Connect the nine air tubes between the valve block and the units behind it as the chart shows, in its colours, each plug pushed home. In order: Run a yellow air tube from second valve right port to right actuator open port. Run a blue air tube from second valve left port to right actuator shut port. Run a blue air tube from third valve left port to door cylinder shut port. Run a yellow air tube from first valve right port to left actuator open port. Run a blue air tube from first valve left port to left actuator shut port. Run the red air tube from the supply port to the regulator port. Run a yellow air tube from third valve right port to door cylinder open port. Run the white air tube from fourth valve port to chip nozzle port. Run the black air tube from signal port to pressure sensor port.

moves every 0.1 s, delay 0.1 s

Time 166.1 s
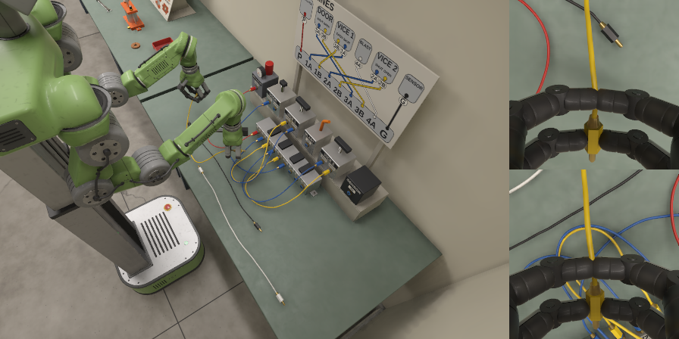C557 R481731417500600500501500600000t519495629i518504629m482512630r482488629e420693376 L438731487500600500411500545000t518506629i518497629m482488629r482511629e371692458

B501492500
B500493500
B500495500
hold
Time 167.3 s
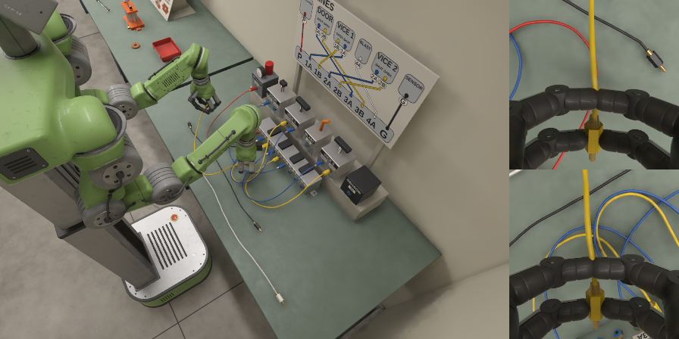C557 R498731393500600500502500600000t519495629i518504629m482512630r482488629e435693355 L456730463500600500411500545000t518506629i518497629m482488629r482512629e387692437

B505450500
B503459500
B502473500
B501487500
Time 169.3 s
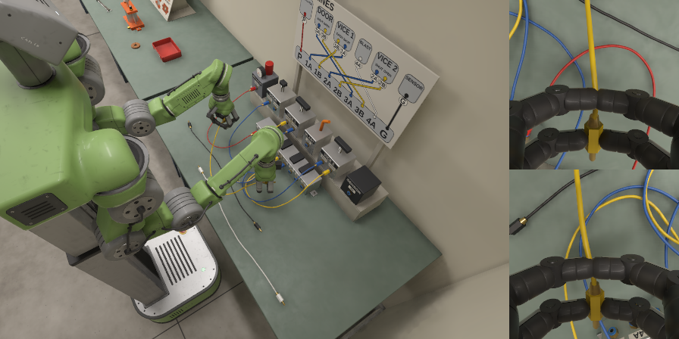C557 R507735388498600506489494599000t519495629i518504629m482512630r482488629e448696342 L473731454494600504417493555000t518506629i518497629m482488629r482512629e405690425

R507522522509485502500 L542502509507516506500
R509523521510484502500 L542502509507516506500i500526479
R512524518510483503500 L541502510507517506500
R515524515510484502500 L540501512507517505500t501483487
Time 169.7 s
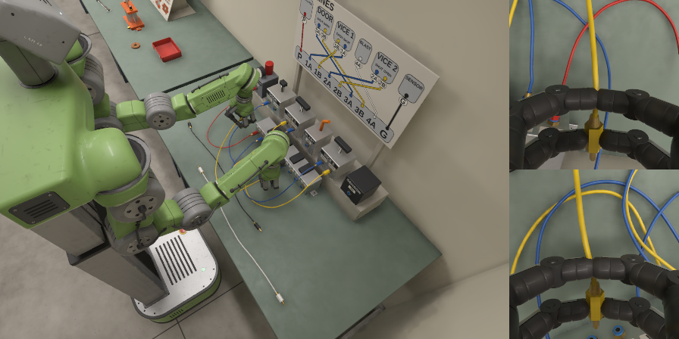C557 R512745397491598517467481593000t519495629i518504629m482512630r482488629e453701345 L491733459486598515433479571000t518506629i518497629m482488629r482512629e424685428

R518525513510485502500 L539502515507516505500i500526478
R519524512509485502500 L536502517506515505500
R519520511507488501500 L530502517504512503500
R517514510505493500500 L523500514503508501500i500527476m500527480r500472479
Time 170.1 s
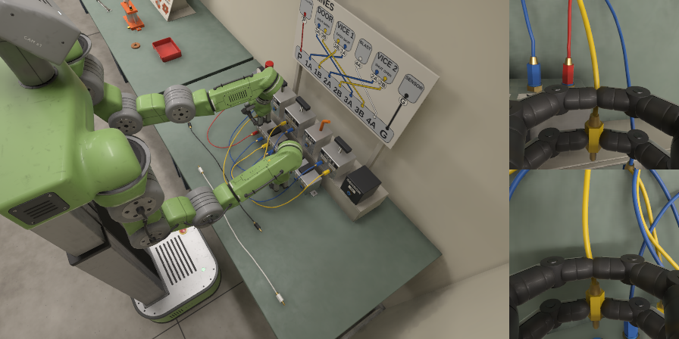C557 R519754401484596524453471583000t519495629i518504629m482512630r482488629e462703348 L504734464483596524448471580000t519507630i518496630m482488629r482512629e439679430

R510507506503497500500 L512499509t499481485
hold
L498499500
Li500528475
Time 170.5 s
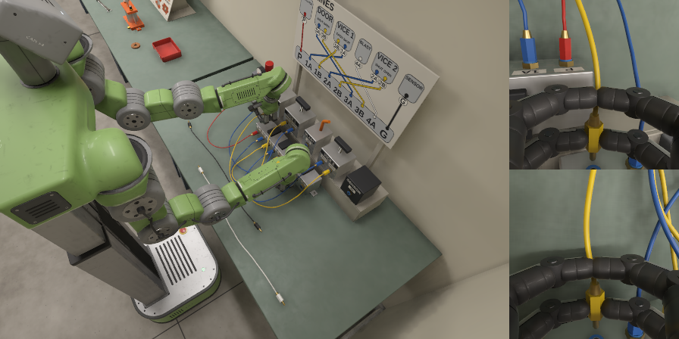C557 R522756403483595526451469581000t519495629i518504629m482512630r482488629e464703349 L507734467484595526450469581000t518507631i518496630m482488629r482512630e442678431

R499499500500500499500
hold
hold
hold
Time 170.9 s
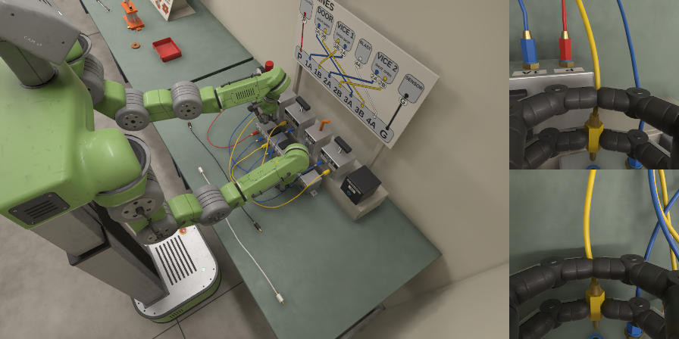C557 R522756403484595526450469581000t519495629i518504629m482512630r482488629e464703349 L507734467484595526450469581000t518507631i518496631m482488629r482512630e442678431

hold
hold
hold
hold
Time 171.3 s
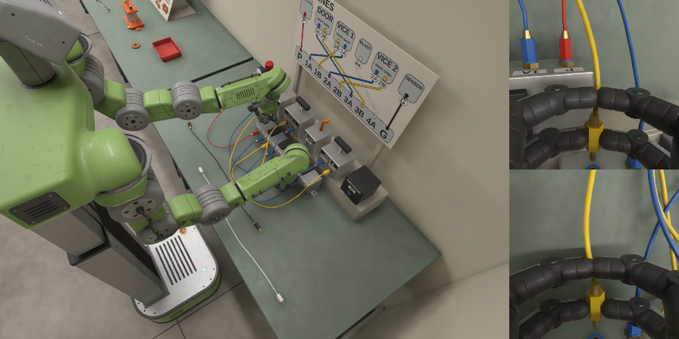C557 R522756403484595526450469581000t519495629i518504629m482512630r482488629e464703349 L507734467484595526450469581000t518507631i518496631m482488629r482512630e442678431

hold
hold
R503499502501500499500 L502499503
R507498504501501498500 L506498505501501499500
R509498505 L508498506
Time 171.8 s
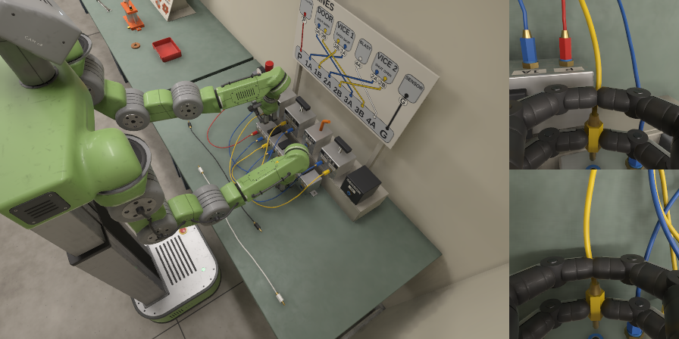C557 R523756404485595527451469581000t519495629i518504629m482512630r482488629e465703349 L509734468484595527451469581000t518507631i518495631m482488629r482512630e444677431

R509499505 L508499505
R508499505 L507499505
R507499505 L507499505500500499500
R508499505 L507499505
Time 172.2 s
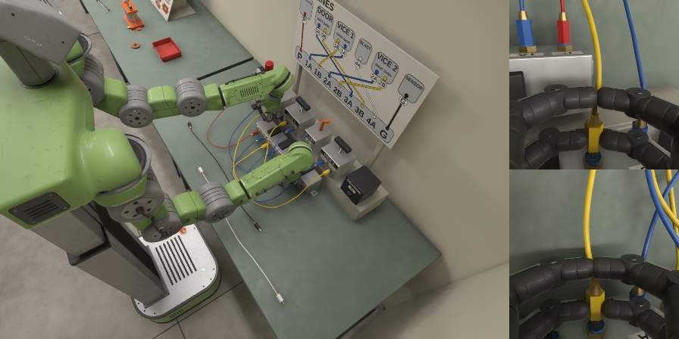C557 R526756406486595527451469581000t519495629i518504629m482512630r482488629e468702351 L512734470485595527451469581000t518508631i518495631m482488629r482512630e447675433

R508499505 L507499505
R508499505 L507499506
R508500505 L508499506
Lt500480484m500528479
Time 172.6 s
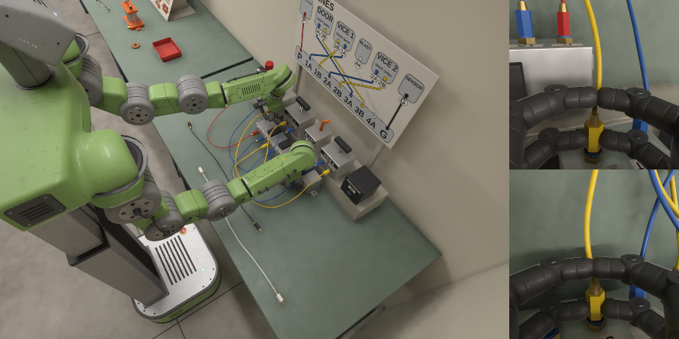C557 R528756407486595527451469581000t519495629i518504629m482512630r482488629e470701352 L513734471485595527450469581000t518508631i518495631m482488630r482512630e449673434

hold
hold
Rt500514489i500478482m500476483r500524483 Lt500483486i500525478m500525482r500474481
R504500503t500500497i500495493m500491492r500509493 L504500503t500493493i500512489m500514491r500486491
Rt500483501i500517501m500510500r500489500 L503500503t500506498i500493498m500499499r500501499
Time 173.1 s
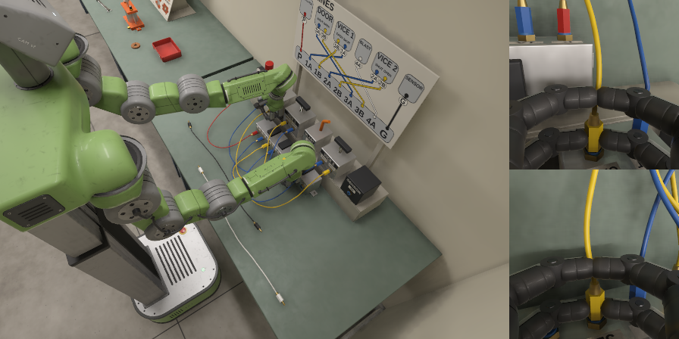C557 R528756407486595527451469582000t519494629i518504629m482512630r482488629e470701352 L513733471485595527450469581000t519508631i518496631m482488630r482512630e449673434

R503500502t500476502i500526502m500518501r500482501 Lt500511500i500486500m500494501r500507501
Rt500476502i500527502m500520502r500479502 L502500502t500512501i500484500m500492501r500508501
Rt500488501i500515501m500512502r500479503 Lt500507501i500488501
R501499497t500497500i500505500r500478503 L497498498i500496501r500503501
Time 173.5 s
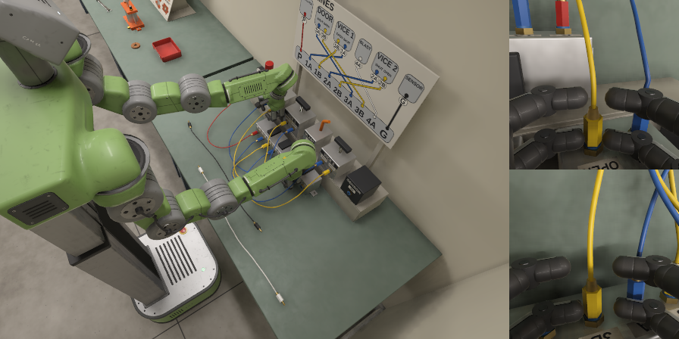C557 R528756408486595527451470582043t519470631i518529631m482529630r482481628e470701353 L515734472485595527450469581020t519519630i518483630m482482630r482518630e449673434

Rr500479503 L497498497t500499500m500500501
R501498497t500502500i500499500r500488501 L499498497i500502500m500501500r500499500
R500495497m500499500 L499494497
R499486495r500499500 L498485495
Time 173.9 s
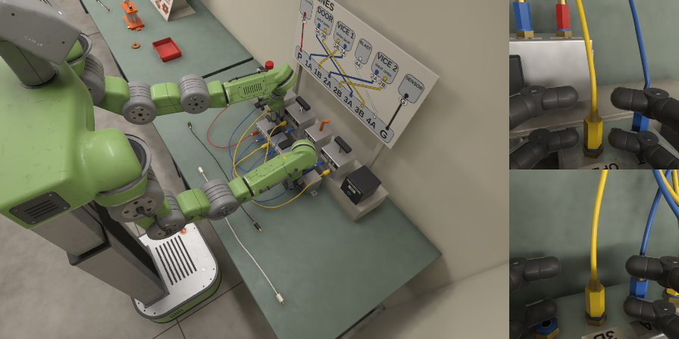C557 R529755407486595527451470582045t519470631i518530631m482531631r482459631e470701352 L515733471485595527451469581021t519519630i518481631m482481631r482519631e449673433

R497477492r500503500e502497500 L495477491e499487496
R493470488499501499500r500507500 L486474487499498499500
R486467484497504499500r500509500 L473477486497495498500
R477468482494507499500r500508500 L461486487496493497500
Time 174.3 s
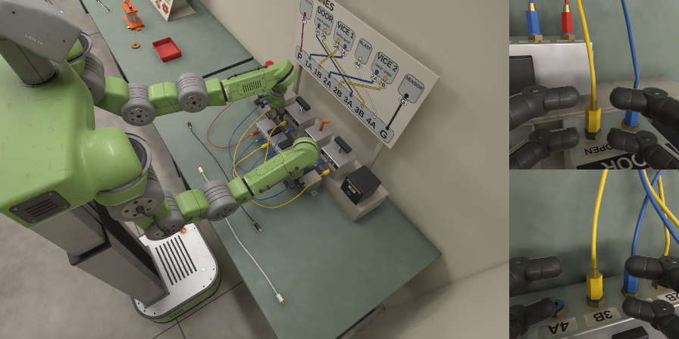C557 R527745402488596526452471583044t519470631i518530631m482530631r482464631e467700350 L510724466487596525448472580021t519518630i518482630m482481631r482518631e443672431

R469471482491510498500r500506500 L453494490494491496500
R467475481490512498500 L450499493492488495500
R469477480489513497500r500502499 L451499496491486494500
R473479478489513498500 L454498497491486494500
